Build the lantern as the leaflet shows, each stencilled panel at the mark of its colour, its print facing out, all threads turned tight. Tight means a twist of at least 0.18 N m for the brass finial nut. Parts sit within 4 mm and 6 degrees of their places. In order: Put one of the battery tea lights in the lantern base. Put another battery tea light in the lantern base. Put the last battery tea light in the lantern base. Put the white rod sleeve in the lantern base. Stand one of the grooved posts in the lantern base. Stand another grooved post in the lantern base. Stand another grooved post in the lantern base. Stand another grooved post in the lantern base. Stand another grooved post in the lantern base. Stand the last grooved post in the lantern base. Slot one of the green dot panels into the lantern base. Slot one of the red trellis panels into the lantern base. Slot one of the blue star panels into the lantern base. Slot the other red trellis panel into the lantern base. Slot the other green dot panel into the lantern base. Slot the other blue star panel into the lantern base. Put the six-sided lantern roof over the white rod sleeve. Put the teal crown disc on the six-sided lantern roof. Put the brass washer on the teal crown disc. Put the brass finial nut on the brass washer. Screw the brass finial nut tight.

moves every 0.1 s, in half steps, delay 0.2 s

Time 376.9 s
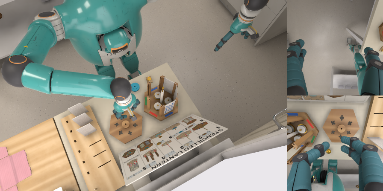C569 R475712309500600498412499453024t500479645i512520646m488520647e404636318 L590697383499600500411500454126t500575645i512426647m488426647e579654455

R423500480501582497500e431484515
R420500479501582497500e431492515
R418502478499582498500e426498517
R415502476499582498500e429500520
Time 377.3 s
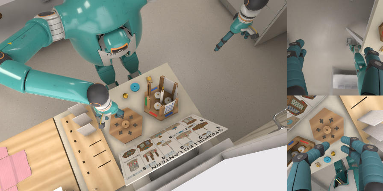C569 R455712304502600499403502522024t500479645i512520646m488520647e384633321 L590697383499600500411500454126t500575645i512426647m488426647e579654455

R413506477500578500500e426502523
R416510478500572500500e431508521
R425514481500560500500
R438518484498546501500
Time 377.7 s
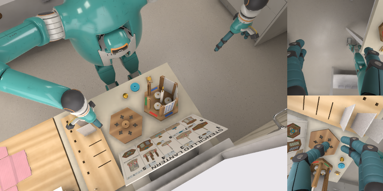C569 R436713299502600498432503573024t500479645i512520646m488520647e368634326 L589697383499600500411500454126t500575645i512426647m488426647e579654455

R461524489498530501500
R482522495500516500500
R493512498
hold
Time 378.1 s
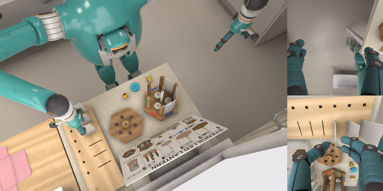C569 R427718296502600496452504588024t500479645i512520646m488520647e360637328 L589697383499600500411500454126t500575645i512426647m488426647e579654455

R500500500
hold
R502502499t500503500i500496500m500496500
R502510499t500502499i500498499m500497499
R502520499t500505499i500496499m500495499
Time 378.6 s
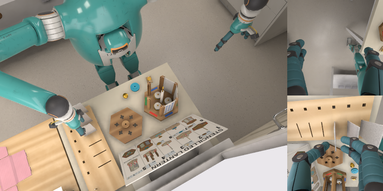C569 R427718296502600497453504588023t500480645i512520646m488519647e361637328 L590697383499600500411500454126t500575645i512426647m488426647e579654455

R500528500t500500501i500500501m500499500
R500532500t500502500i500498500m500498500
R500526500t500500501i500499501m500500501
R500518500t500502499i500498499m500498499
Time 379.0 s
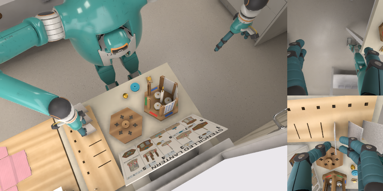C569 R427723296502600497452504588017t500482645i512517646m488516646e361638327 L590697383499600500411500454126t500575645i512426647m488426647e579654455

R501510502t500499500i500501500m500500501
Rt500500501i500500501m500501500
R500500500t500500501i500500501
hold
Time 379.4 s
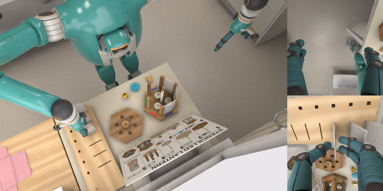C569 R427727296502600497453504588017t500483645i512517647m488516647e362639325 L590697383499600500411500454126t500575645i512426647m488426647e579654455

Rt500504500i500495500m500495500
Rt500506500i500494500
Ri500494500m500495500
Rt500506500i500494500m500495500
Rt500506500i500494500m500495500
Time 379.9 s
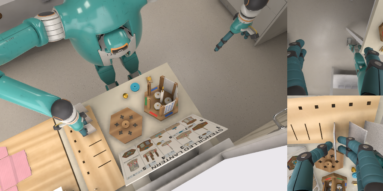C569 R427727296502600497453504588007t500488646i512511647m488512647e362639325 L590697383499600500411500454126t500575645i512426647m488426647e579654455

Rt500506500i500494500m500495500
R500498500t500501499i500498499m500499499
R500484500t500504497i500495497m500497498
R504466501t500508496i500493496m500495497
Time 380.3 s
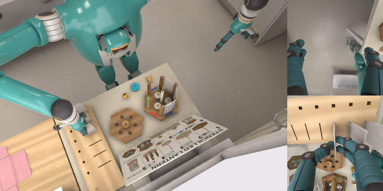C569 R427726296502600497453504588000t500491647i512508648m488509647e362639325 L590697383499600500411500454126t500575645i512426647m488426647e579654455

R521450506500488500500t500510495i500492496m500494497
R542440512501470502500t500509496i500493497m500494498
R569440520501450502500
R594444527503434501500
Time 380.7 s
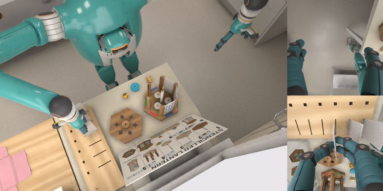C569 R432716298502600497443504582000t500492645i512507647m488508646e364636326 L589697383500600500411500454126t500575645i512426647m488426647e579654455

R602448531503424503500e589472483
R602452531503420503500
R600454532501418502500
R593458530501418502500
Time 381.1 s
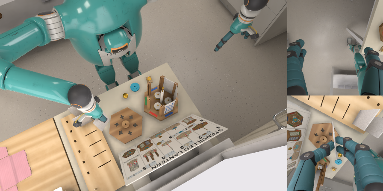C569 R453704304501600499408501540000t500492645i512507647m488508646e381631323 L590697383500600500411500454126t500575645i512426647m488426647e579654455

R592456528501418504500
R592456528499418504500e593492502
R597456530499416503500e592490511
R598454532499418503500
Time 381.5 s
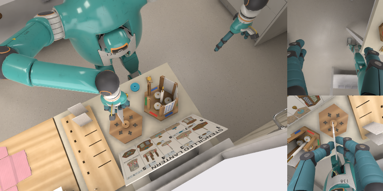C569 R474695311497600500403497478000t500492645i512507647m488508646e401629322 L589697383500600501411500454126t500575645i512426647m488426647e579654455

R597454530498424501500
R592460528498434501500
R581470525498448501500
R565482522498462501500
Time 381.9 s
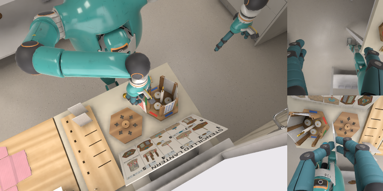C569 R495685318497600497430496428000t500492645i512507647m488508646e422630326 L590697383500600500411500454126t500575645i512426647m488426647e579654455

R542496514498476501500
R521508506500486500500
R507510502
R502506499
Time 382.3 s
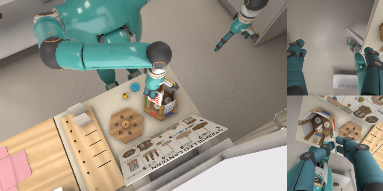C569 R505683321497600496446495416000t500492645i512507647m488508646e432631329 L590697383499600500411500454126t500575645i512426647m488426647e579654455

hold
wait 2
R500502500
R503502501501502502500
R505502503499504504500
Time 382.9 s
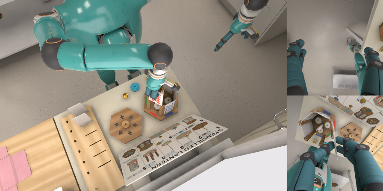C569 R505684321497600496447495415000t500492645i512507647m488508646e433632329 L590697383499600500411500454126t500575645i512426647m488426647e579654455

R506504505499506504500
R503506503
R501508502
R500510500
